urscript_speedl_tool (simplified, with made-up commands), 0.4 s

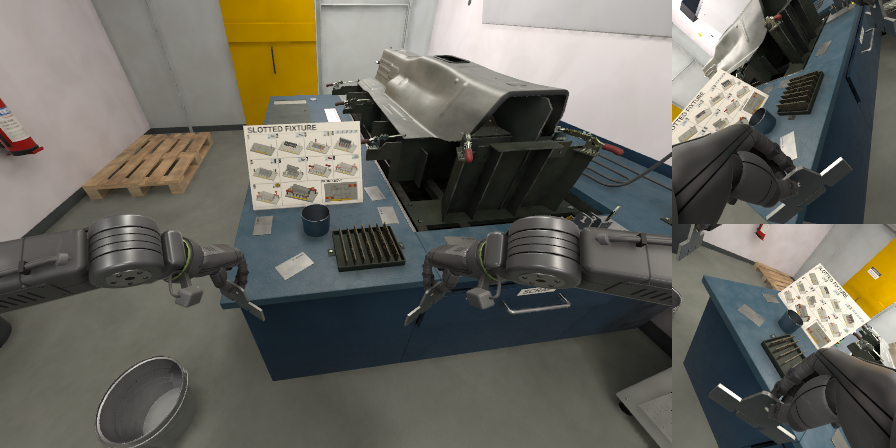R 183 395 286, 0 100 1, -50 0 86, 0, tips 13 33 105, 21 44 106, 5 46 105, -8 36 47, -18 35 43. L -187 395 286, 0 100 0, -50 0 -87, 0, tips 12 -33 105, 20 -46 106, 5 -46 105, -8 -36 47, -18 -35 43. Base. Head 0 40. Camera 1332, 0 65 76, 100 0 0

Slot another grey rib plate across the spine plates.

right: speedl(in_tool([0.000, 0.000, 0.000, 0.00, 0.00, 0.00]), a=5)
right: rq_move(254)
right: set_thumb([0.000, 0.000, 0.000])
right: set_index([0.000, 0.000, 0.000])
right: set_middle([0.000, 0.000, 0.000])
right: set_ring([0.000, 0.000, 0.000])
right: set_little([0.000, 0.000, 0.000])
left: speedl(in_tool([0.000, 0.000, 0.000, 0.00, 0.00, 0.00]), a=5)
left: rq_move(255)
left: set_thumb([0.000, 0.000, 0.000])
left: set_index([0.001, 0.002, -0.003])
left: set_middle([0.000, 0.000, 0.000])
left: set_ring([0.000, 0.000, 0.000])
left: set_little([0.000, 0.000, 0.000])
set_base([0.032, -0.187, 0.026])
set_head([0.00, 0.00])
